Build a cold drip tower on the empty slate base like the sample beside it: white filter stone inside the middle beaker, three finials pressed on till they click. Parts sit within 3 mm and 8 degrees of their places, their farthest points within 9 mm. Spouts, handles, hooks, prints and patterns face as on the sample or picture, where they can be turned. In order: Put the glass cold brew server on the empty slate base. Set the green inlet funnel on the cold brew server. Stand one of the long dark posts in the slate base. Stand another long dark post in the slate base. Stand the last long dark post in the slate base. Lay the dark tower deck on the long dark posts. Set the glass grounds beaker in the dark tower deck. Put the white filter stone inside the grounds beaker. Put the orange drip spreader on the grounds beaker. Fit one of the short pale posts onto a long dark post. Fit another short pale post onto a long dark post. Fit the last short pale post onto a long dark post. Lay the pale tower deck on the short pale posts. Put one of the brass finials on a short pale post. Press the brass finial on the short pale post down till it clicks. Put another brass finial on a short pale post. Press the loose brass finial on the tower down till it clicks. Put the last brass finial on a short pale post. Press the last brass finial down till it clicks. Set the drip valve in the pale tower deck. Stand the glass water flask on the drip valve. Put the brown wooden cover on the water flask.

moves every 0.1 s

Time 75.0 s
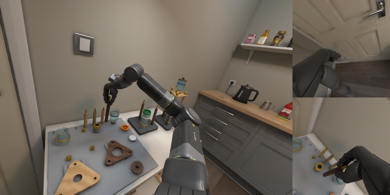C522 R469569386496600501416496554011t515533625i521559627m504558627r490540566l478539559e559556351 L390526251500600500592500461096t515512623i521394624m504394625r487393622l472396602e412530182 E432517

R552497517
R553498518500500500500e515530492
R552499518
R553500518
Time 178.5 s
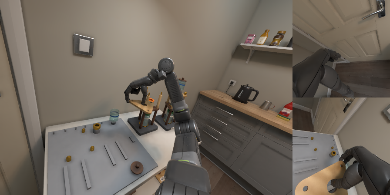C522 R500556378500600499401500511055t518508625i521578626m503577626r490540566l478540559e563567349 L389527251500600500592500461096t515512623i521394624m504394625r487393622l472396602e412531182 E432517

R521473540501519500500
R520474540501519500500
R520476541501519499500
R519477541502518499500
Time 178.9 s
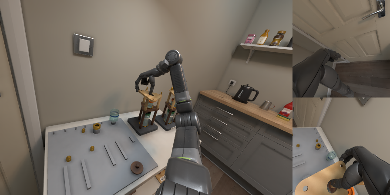C522 R509546395499600499407500537055t518508625i521578626m503577626r490540566l478540559e561558350 L389527251500600500592500461096t515512623i521394624m504394625r487393622l472396602e412531182 E432517

R519478543502519499500
R518481543501519499500
R517486545501519499500
R515491546502519499500
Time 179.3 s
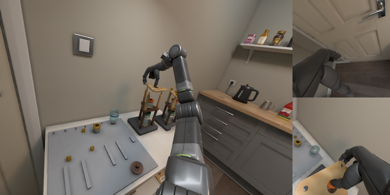C522 R516540414499600499420500561055t518508625i521578626m503577626r490540566l478540559e558546350 L389527251500600500592500461096t515512623i521394624m504394625r487393622l472396602e412531182 E432517

R509501542502517499500e485481500
R503510533502515500500
R499514521501511500500
R499511510501506499500
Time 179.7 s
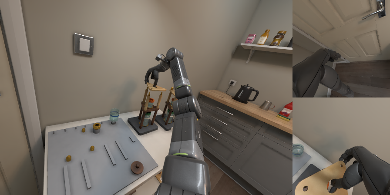C522 R518545426499600499433500575055t518508625i521578626m503577626r490540566l478540559e554541350 L390527251500600500592500461096t515512623i521394624m504394625r487393622l472396602e412530182 E432517

R499506502
R499501499501501500500
hold
R500498499501500500500
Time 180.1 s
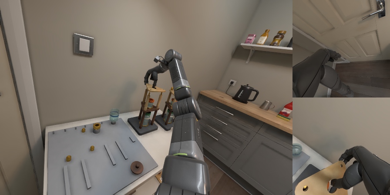C522 R517546427500600500434500576055t518508625i521578626m503577626r490540566l478540559e554543351 L390526251500600500592500461096t515512623i521394624m504394625r487393622l472396602e412530182 E432517

hold
R499502499498499497500
R498504500496499494500
R498503499497499495500
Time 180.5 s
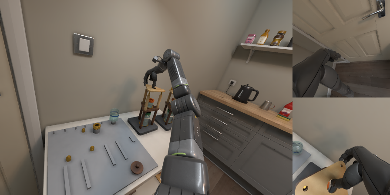C522 R517547427505600497434506575055t518508625i521578626m503577626r490540566l478540559e552540351 L390526251500600500592500461096t515512623i521394624m504394625r487393622l472396602e412530182 E432517

R499502499
R500502498498500499500
R501503499497500498500
hold
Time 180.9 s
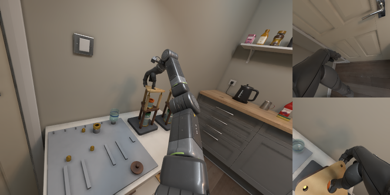C522 R517549427508600494434510574055t518508625i521578626m503577626r490540566l478540559e550539351 L390526251500600500592500461096t515512623i521394624m504394625r487393622l472396602e412530182 E432517

R500500499500500500500
R500498498502500501500
R501498498502500502500
R501499498504500503500
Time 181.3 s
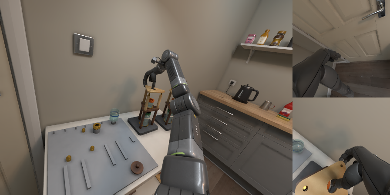C522 R516549427506600496433507574055t518508625i521578626m503577626r490540566l478540559e551540351 L390526251500600500592500461096t515512623i521394624m504394625r487393622l472396602e412530182 E432517

R502500497505500504500
R501499497504500503500
hold
hold
hold
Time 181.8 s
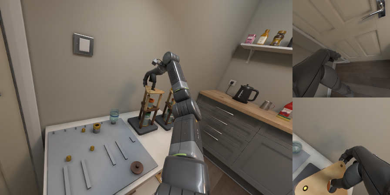C522 R516550427503600500433501575054t518508625i521578626m503577626r490540566l478540559e555545351 L390527251500600500592500461096t515512623i521394624m504394625r487393622l472396602e412530182 E432517

hold
hold
R501498498
hold
hold
R501498498
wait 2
R500501498
R499503498500499500500
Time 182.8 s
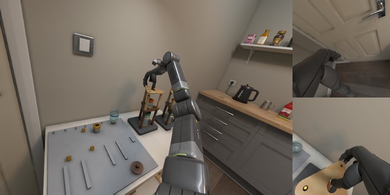C522 R516550427503600500433501575054t518508625i521578626m503577626r490540566l478540559e555545351 L390527251500600500592500461096t515512623i521394624m504394625r487393622l472396602e412530182 E432517

R499504499
R499504499500499500500
R500504499
R501504498
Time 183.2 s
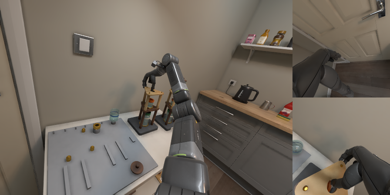C522 R516552427503600500432502574054t518508625i521578626m503577626r490540566l478540559e555546351 L390526251500600500592500461096t515512623i521394624m504394625r487393622l472396602e412530182 E432517

R501503498
R501502499
R500500499
R500501498
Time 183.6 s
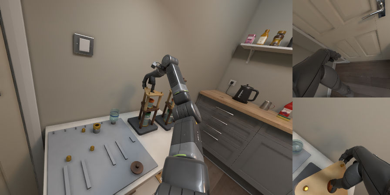C522 R516554427502600500432501574054t518508625i521578626m503577626r490540566l478540559e556548351 L390526251500600500592500461096t515512623i521394624m504394625r487393622l472396602e412530182 E432517

hold
R501498499
hold
hold
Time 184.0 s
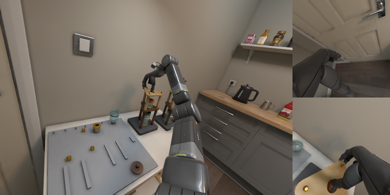C522 R516553427503600500432502574054t518508625i521578626m503577626r490540566l478540559e556547351 L390527251500600500592500461096t515512623i521394624m504394625r487393622l472396602e412530182 E432517

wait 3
Rt500519499i500491499m501491498
Rt500508500i500496500m500496499
Rt500499500i500501500m500501500
Rt500499500
Rt500499500i500502500m500502500
Rt500498500i500502500m500502500
R501499498t500497500i499504500m500504500
Rt498495499i501508499m501509499
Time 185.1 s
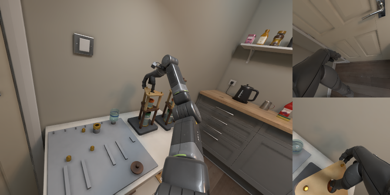C522 R516554427503600500432502574063t518504625i520583626m503581627r490540566l478540559e556547351 L390526251500600500592500461096t515512623i521394624m504394625r487393622l472396602e412530182 E432517

Rt498497499i502507499m502509499
R500492499t498500499m503506499
R500484498t498503500i502501500
R498476495t499504500m502500500
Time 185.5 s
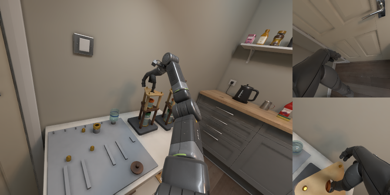C522 R516550427503600500432502574070t516503624i523588625m506589625r490540566l478540559e555545351 L390526251500600500592500461096t515512623i521394624m504394625r487393622l472396602e412530182 E432517

R496472491
R488480480500501500500
R478494466
R473509459500501500500
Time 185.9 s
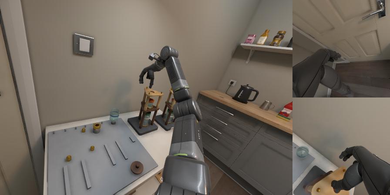C522 R509544417503600501433501574068t516505624i524588625m506589626r490540566l478540559e555544351 L390527251500600500592500461096t515512623i521394624m504394625r487393622l472396602e412530182 E432517

R471516457500501501500
R472521457499501501500
R472523458499501501500
R472525459499501501500
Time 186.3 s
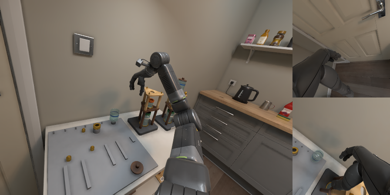C522 R497553400502600501435500576068t516505624i524588625m507589626r490540566l478540559e560556350 L390526251500600500592500461096t515512623i521394624m504394625r487393622l472396602e412530182 E432517

R473527459499501501500
R473529460
R474529461499501500500
R474529462
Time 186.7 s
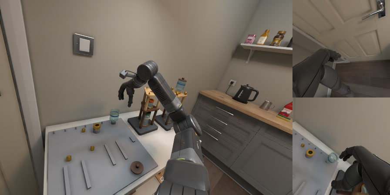C522 R486566384502600500436501577068t516505624i524588625m507589626r490540566l478540559e562563350 L390526251500600500592500461096t515512623i521394624m504394625r487393622l472396602e412530182 E432517

R474530462500501501500
R476531463500501501500
R476532463499502501500
R476533464
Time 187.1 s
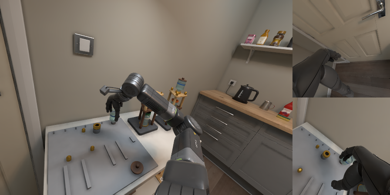C522 R475580369501600500438501578068t516505624i524588625m507589626r490540566l478540559e562564350 L390526251500600500592500461096t515512623i521394624m504394625r487393622l472396602e412530182 E432517

R477533466500501501500
R478536467
R479537468500501501500
R482536472
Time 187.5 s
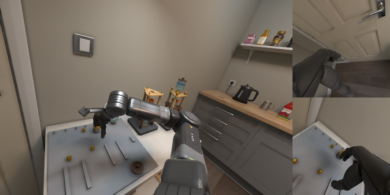C522 R465596356500600500438500579068t516505624i524588625m507589626r490540566l478540559e559559351 L390527251500600500592500461096t515512623i521394624m504394625r487393622l472396602e412530182 E432517

R485535477500501501500
R490528485e487490505
R495520492e492497503
R499511497e496500502
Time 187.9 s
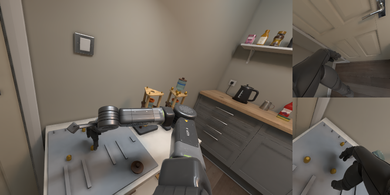C522 R462607350500600500439500579068t516505624i524588625m507589626r490540566l478540559e554553352 L390526251500600500592500461096t515512623i521394624m504394625r487393622l472396602e413530182 E432517

Re499500500
hold
R501498499500501500500
hold
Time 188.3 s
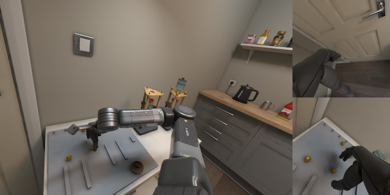C522 R462607351500600500440500580068t516505624i524588625m507589626r490540566l478540559e554554353 L390526251500600500592500461096t515512623i521394624m504394625r487393622l472396602e412530182 E432517

R500498499500500500500
Rt499501500i500499500m500499500
R501501499t499507500i500493500m500493500
R501505499t500512500i500488500m500488500
R501507499t500512500i500488500m500488500
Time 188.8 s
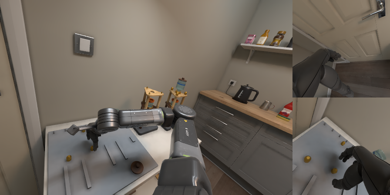C522 R462608351500600500439500580055t515511624i524582625m506582626r490540566l478540559e554554353 L390526251500600500592500461096t515512623i521394624m504394625r487393622l472396602e412530182 E432517

R500507499t500511500i500488500m500487500
R500507499t500509500i500495500m500494500
R501507499t500502500i500495500m500495500
R501507499t500503500
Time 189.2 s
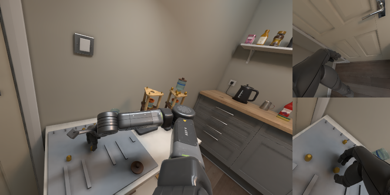C522 R462612351500600500439500579034t515523624i524571625m506571626r490540566l478540559e553554353 L390526251500600500592500461096t515512623i521394624m504394625r487393622l472396602e413530182 E432517

R501507499t500502499m500497499
R501506499t500500499m500499500
R501506500t500501500
Rm500501500
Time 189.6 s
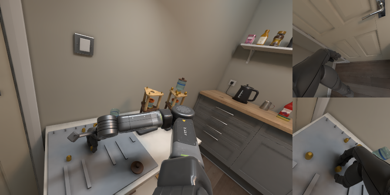C522 R462615351500600500439500579031t515523624i524569625m506569626r490540566l478540559e553554353 L390526251500600500592500461096t515512623i521394624m504394625r487393622l472396602e413530182 E432517

R500501499
hold
hold
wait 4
R500498500
